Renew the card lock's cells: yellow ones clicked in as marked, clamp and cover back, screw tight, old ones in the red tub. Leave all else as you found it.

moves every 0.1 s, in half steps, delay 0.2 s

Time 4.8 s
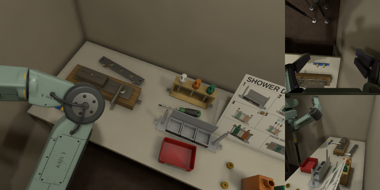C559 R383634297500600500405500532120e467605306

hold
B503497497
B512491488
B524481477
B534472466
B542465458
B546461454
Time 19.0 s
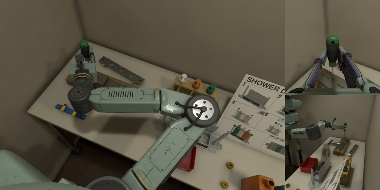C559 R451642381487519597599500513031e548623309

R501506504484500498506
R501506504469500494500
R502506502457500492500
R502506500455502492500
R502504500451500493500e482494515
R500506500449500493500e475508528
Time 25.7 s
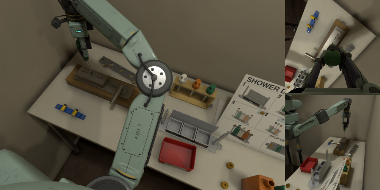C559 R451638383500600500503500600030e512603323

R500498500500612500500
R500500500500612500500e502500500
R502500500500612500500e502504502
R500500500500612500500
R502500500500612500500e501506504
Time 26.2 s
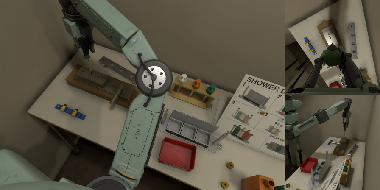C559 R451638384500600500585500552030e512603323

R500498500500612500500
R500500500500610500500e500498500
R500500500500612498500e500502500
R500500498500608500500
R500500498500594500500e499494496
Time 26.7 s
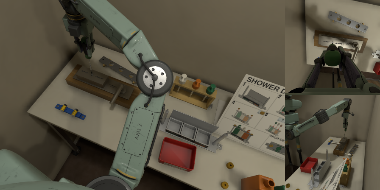C559 R451638384500600500590500457030e513603323

R502498500500572500500e501508504
R500498500500544500500
hold
hold
hold
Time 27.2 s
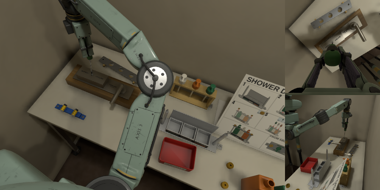C559 R451638383500600500546500411030e513603323

hold
R500502500
R500506500
R500510500
R500512500500496500500
R500508500500474500500
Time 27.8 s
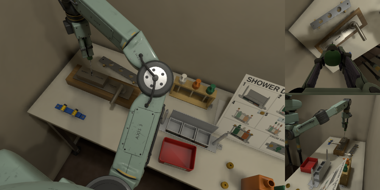C559 R451639383500600500547500412030e513604323

R500504500500448500500
R500504502500420500500
R500504502500400500500
R500504502500390500500
R500504500500390500500
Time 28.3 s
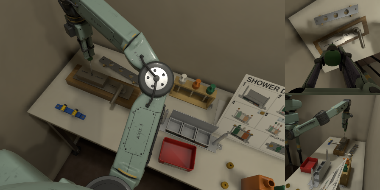C559 R451640383500600500579500439030e513607325

R500504500500390500500
R500504500500388500500e500526514
R500504502500390500500
R500504502500388500500
R500504500500386500500
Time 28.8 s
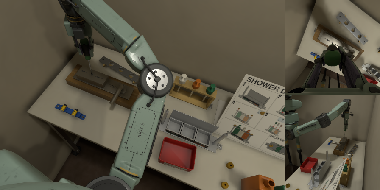C559 R451640383500600500595500531030e513612327

R498504500500390500500e500500500
R498504500500388500500
R500504500500390500500
R500504500500388500500e500506502
R500504500500388500500e501492496
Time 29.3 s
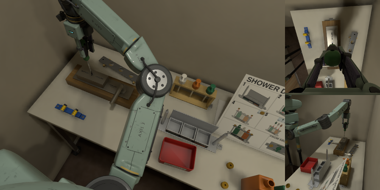C559 R451640383500600500527500596030e513614328

R500504500500388500500
R500504500500390500500
R500504502500388500500e499508504
R500504502500390500500e501492496
R500504500500388500500
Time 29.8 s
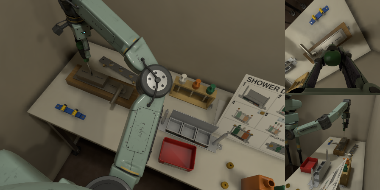C559 R451640383500600500434500575030e513614328

R500504500500388500500
R500504500500388500500e502502500
R500504502500394500500e503492496
R500504502500406500500
R500502502500426500500
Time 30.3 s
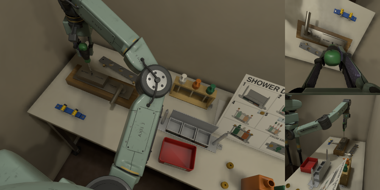C559 R451640383500600500401500487030e513613328

R500496500500456500500
R500490500500488500500
R500488500500524500500
R500492500500554500500
R500498500500582500500
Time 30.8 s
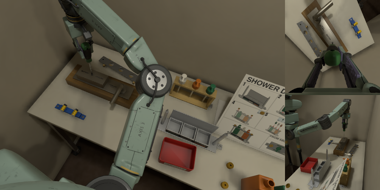C559 R451639383500600500414500448030e512613328

R500498500500600500500
R500498500500608500500
R498498500500608500500
R500500500500612500500
R500500500500610500500e501490494
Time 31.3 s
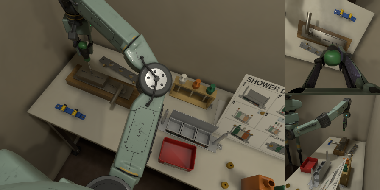C559 R451638383500600500403500526030e513609326

R500500500500612500500
R500500500500612500500
R500498500500612500500
R500498500500610500500
R500500502500610500500
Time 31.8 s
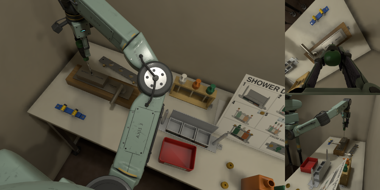C559 R451638383500600500469500595030e512605324

R500500502500610500500e500496498
R500500500500610500500
R500500500500610500500e500496498
R502500500500612500500e502504502
R500498500500610500500
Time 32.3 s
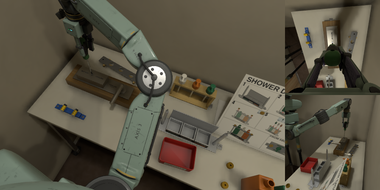C559 R451638384500600500563500578030e512602323

R502500500500612500500e502506502
R500498500500614500500
R500500500500610500500e502498498
R502500500500612498500e500494498
R500500498500610500500e503506504
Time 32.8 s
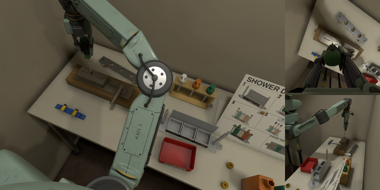C559 R451638384500600500599500490030e512602322

R500498498500608500500
R500500500500594500500e499496496
R500500500500572500500e500500500
R500500500500542500500
hold
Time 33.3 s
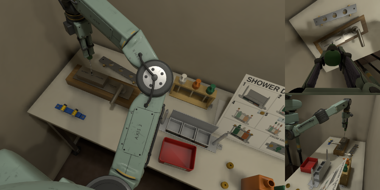C559 R451638383500600500553500415030e513602322

hold
hold
hold
R500502500
R500504500
R500508500
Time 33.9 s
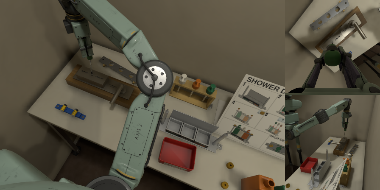C559 R451638383500600500542500409030e513602322

R500512500500496500500
R500508500500474500500
R500504500500448500500
R500504500500418500500
R500504502500400500500
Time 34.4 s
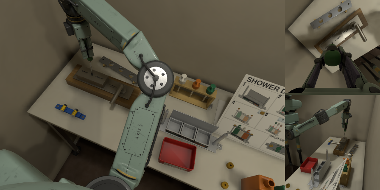C559 R451640383500600500558500418030e513604323

R500504502500392500500
R500504502498388500500
R500504500500386500500
R500504500500388500500
R500504500500390500500
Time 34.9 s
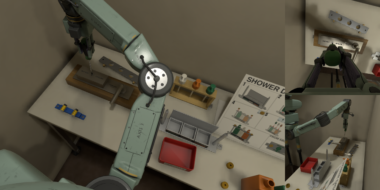C559 R451640384500600500600500499030e513609326

R500504502500390500500e500526512
R500504500500386500500
R500504500500388500500
R500504500500388500500e500500500
R500504500500390500500
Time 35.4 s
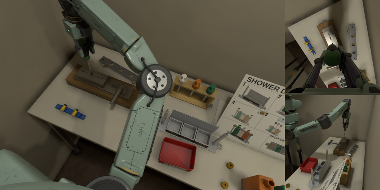C559 R451640383500600500555500584030e513614328

R500504500500390500500
R500504500500386498500e497504504
R500504502500388498500e499490496
R500504502500388500500
R502504502500388500500
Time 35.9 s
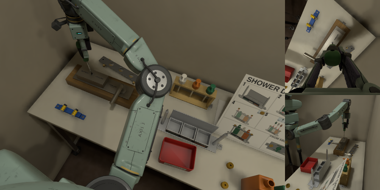C559 R450640383500600500461500592030e513613328

R500504500500388500500e502500500
R500504500500388500500e503492496
R500504500500390500500
R500504502500390500500
R500504502500390500500
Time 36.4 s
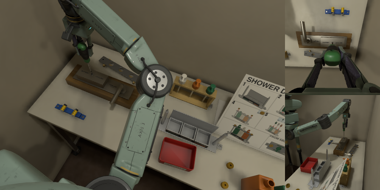C559 R451640383500600500402500518030e513613328

R500504500500408500500
R500502500500426500500
R500496500500458500500
R500488502500488500500
R500486500500524500500
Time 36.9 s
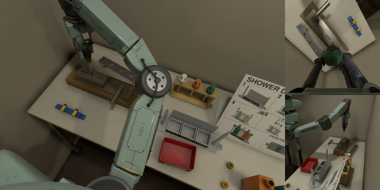C559 R451640383500600500415500448030e513616329

R500492500500554500500
R500500500500580500500
R500500500500600500500
R498498500500610500500
R498498500500610500500
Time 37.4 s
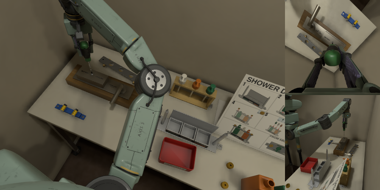C559 R451638383500600500400500497030e512613328

R500500500500610500500
R502500500500610500500
R500498500500612502500
R500498500500610502500
R500500500500610500500e499492496
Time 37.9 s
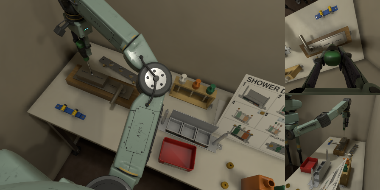C559 R451638383500600500443500582030e513608326

R500500500500610500500
R500500502500610500500
R500498500500610500500
R500498500500610500500
R500500500500610500500
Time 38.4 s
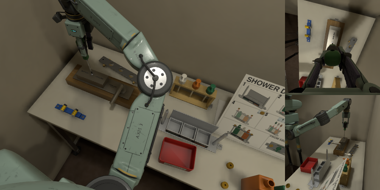C559 R451638384500600500538500592030e512605324

R500500500500610500500e502496498
R502500500500610500500
R502500500500612500500e502498498
R502500500500610500500e500504502
R500498500500612500500
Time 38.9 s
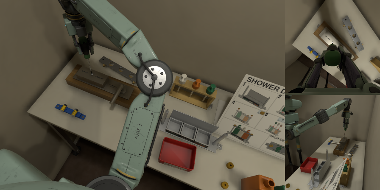C559 R451638384500600500598500519030e512602322

R500498500500610500500e500496498
R500498500500610500500e501506504
R500500500500606500500e503508504
R500502500500592500500
R500500498500572500500
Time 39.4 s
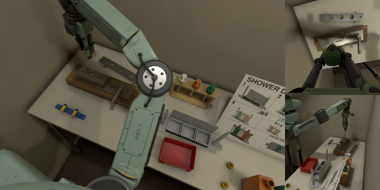C559 R451638384500600500570500428030e512603323

R500498498500544500500
R500498500
hold
hold
R500504500
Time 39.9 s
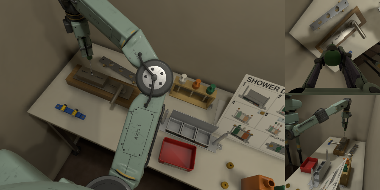C559 R451638383500600500541500409030e512601322

R500506500
R502510500
R502512500500496500500
R500508500500474500500
R500504500500448500500
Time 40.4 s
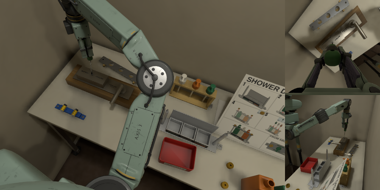C559 R451640383500600500542500409030e513602322

R500504502500418500500
R500504502500398500500
R498504500500388500500
R498504500500388500500
R500504500500388500500
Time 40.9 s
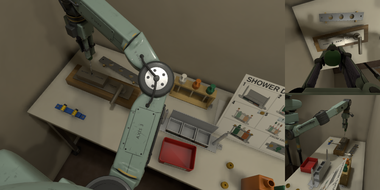C559 R451640383500600500591500460030e513606324

R500504502500388500500
R500504500500388500500
R500504500500386500500
R500504500500388500500
R500504502500386500500
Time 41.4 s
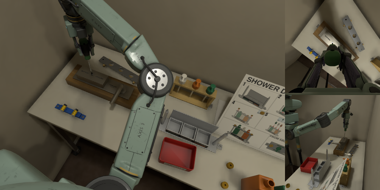C559 R451639383500600500584500554030e514610327

R500504500500386498500
R500504500500390498500e498502502
R500504500500390500500
R500504500500388500500
R500504500500386500500e500508502
